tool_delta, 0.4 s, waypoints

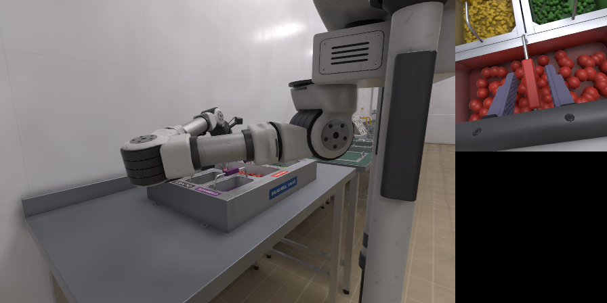R 45 190 906, 44 74 50, 75 0 -66, 40. Base. Camera 312, 0 17 98, 100 2 0

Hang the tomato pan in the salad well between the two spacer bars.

R555514412500500500500 B500500500
